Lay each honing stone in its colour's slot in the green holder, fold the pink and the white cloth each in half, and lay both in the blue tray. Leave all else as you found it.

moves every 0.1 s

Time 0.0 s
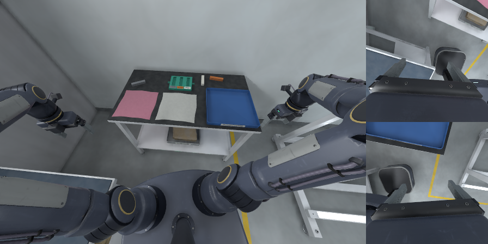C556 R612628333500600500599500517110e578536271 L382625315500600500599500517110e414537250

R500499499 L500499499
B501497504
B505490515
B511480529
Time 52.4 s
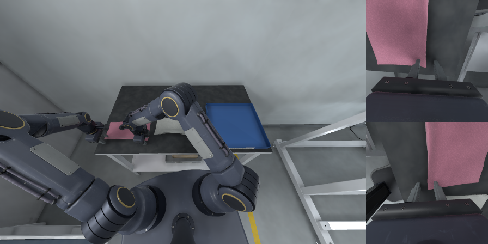C556 R441678333500600504501496600034e498568313 L378678334500600503499503400034e393561281

R502503501 L500501501
R501503500 L500502501
R501502500 L501502500
R501502500 L501501500
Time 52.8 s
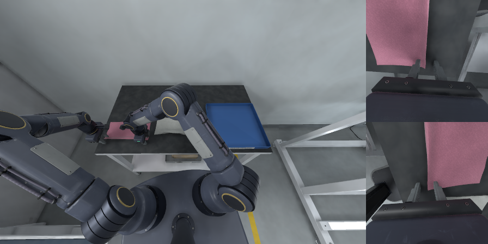C556 R442679333500600503501497600034e498569314 L378679334501600503499503400034e393563282

R501502500500500500491 L501501500500500500491
hold
L501501500
hold
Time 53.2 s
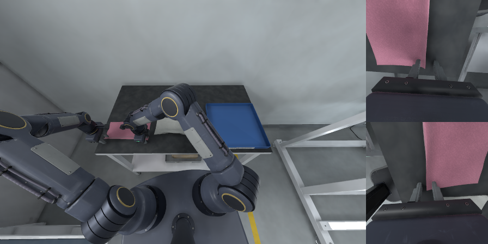C556 R441679334500600504502496600026e498569314 L378679335501600503499503400032e392563282

hold
hold
R501502499500500500491 L501501499500500500491
R501501501 L501501501
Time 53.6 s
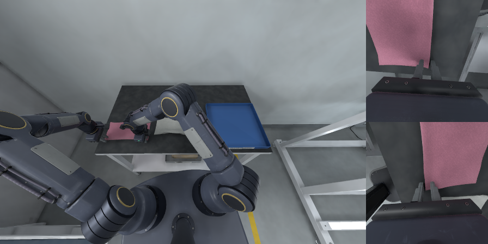C556 R441679335500600504502496600017e498569313 L378679335501600504498504400017e392563282

R501501501499500500492 L501501501499500500492
R501502503 L501501503
R502502503499500500495 L502501504500500500495
R502502505500500500495 L501501505500499500495
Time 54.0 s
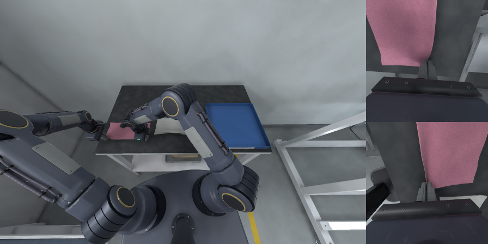C556 R441679336500600503502497600003e498570315 L378679337501600504498504400003e392563283

R502503503 L501502504
R502502504 L501502505
R502502505 L501501505
hold
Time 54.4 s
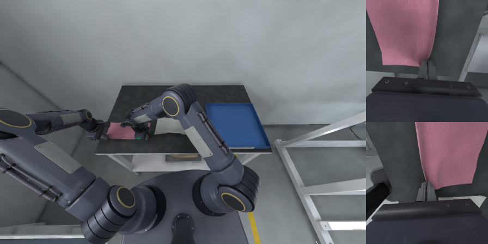C556 R441679338500600503502497600003e498571316 L378679338501600503499503400003e393564284

hold
hold
hold
R502487506500500500497 L502486506501501501497
R502470511 L502469511500501501500
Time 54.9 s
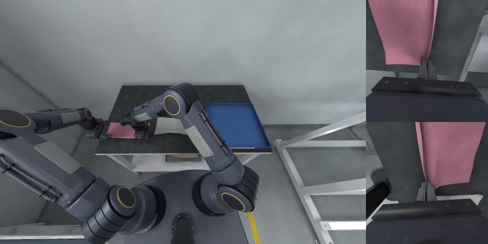C556 R442676339500600502502498600003e500570315 L378676340500600503499503400003e394563284

R501454513 L503454514
R501448513500499500500 L502447514
R500446515499499500500 L502444515499500500500
R502448516 L503446515
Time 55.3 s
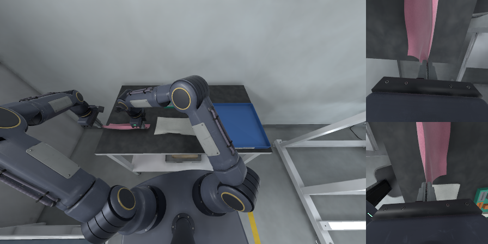C556 R441654345500600502501498600002e506563314 L378653346500600502498502400002e398556280

R509450517499500500500 L510449515499499500500
R518453517499499500500 L519453514
R532465517500498500500 L534465512500498501500
R545478517501497500500 L547478509501497500500
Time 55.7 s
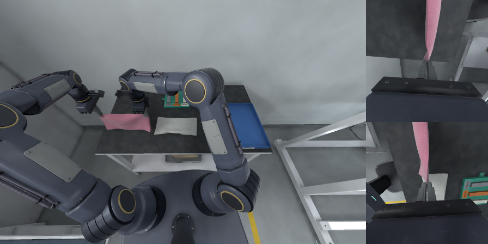C556 R449638352500600501499499600002e515557314 L386637352499600502500502400002e404551279

R554490516502496500500 L555489506502496500500
R556496513502496500500 L557495505502496500500
R555499511502496500500 L556499504502496500500
R556499513502496500500 L557500504502496500500
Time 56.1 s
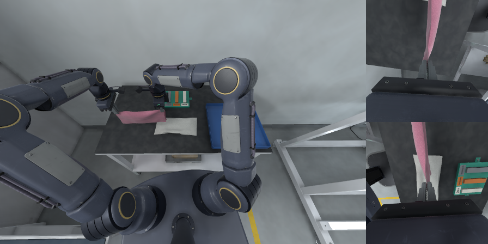C556 R471635359499600504493496600002e532549313 L409635354499600504506504400002e411547279

R556499513502496500500 L558499503502496500500
R556499512502496499500 L557499503502496500500
R556499512502496499500 L556499504502496500500
R554499512502496500500 L555499504502496500500
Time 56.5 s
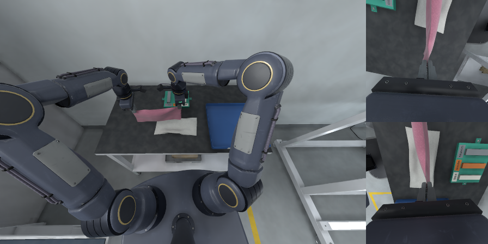C556 R495635364499600507487493599002e547545310 L433634356498600507512507401002e418545282

R555499513502496500500 L557499503502496499500
R556499513502496500500 L557499503502497500500
R554499512502496500500 L555499503502497500500
R555498512502496500500 L556499504502496500500
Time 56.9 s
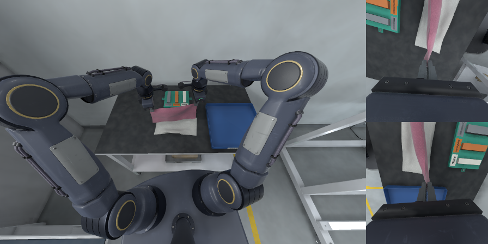C556 R519635370498600510482490598002e560543306 L457634358497599510517510402002e427545288

R555498512502496500500 L556499504502496500500
R554499512502496500500 L555499503502496500500
R555499513502496500500 L556499503502496500500
R551499512502497500500 L552499503502496500500
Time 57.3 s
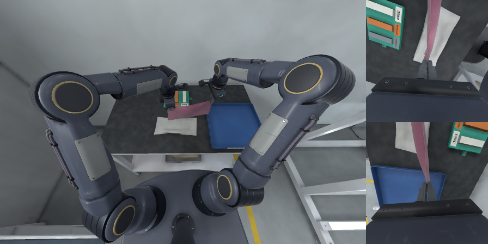C556 R545634377497599512475487596002e569544302 L484634361496599512524513404002e441546294

R542498510502497500500 L543499503502497500500
R531498507 L532499502502498500500
R516499503501499500500 L516499500
L505500499
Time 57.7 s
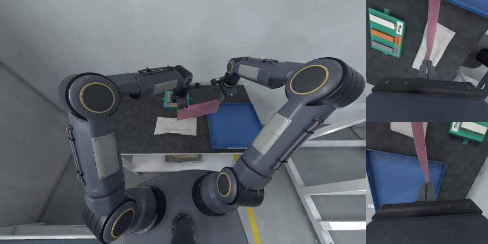C556 R556634380496599514473486595002e573545301 L496634361495599514526515405002e450549297

hold
hold
L499499499
hold
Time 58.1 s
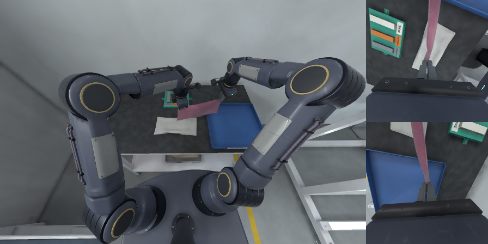C556 R556634380496599514473486595002e573545301 L496634362496599514526515405002e450549298

R498499498 L498499499
L497499498
hold
hold
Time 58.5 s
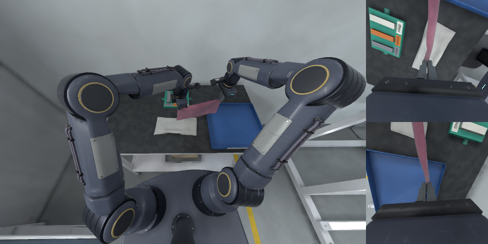C556 R556634380496599514473486595002e573545301 L495634361496599514526515405002e450549297

R499499499
hold
hold
hold
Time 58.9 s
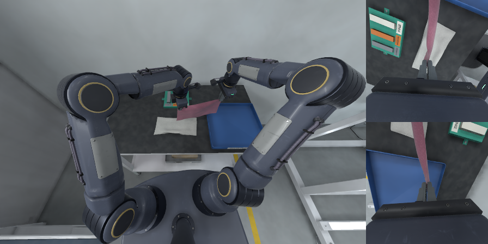C556 R556634380496599514473486595002e573545301 L495634361496599514526515405002e450549297

B500497495
B499487481
B498474464
B497464450
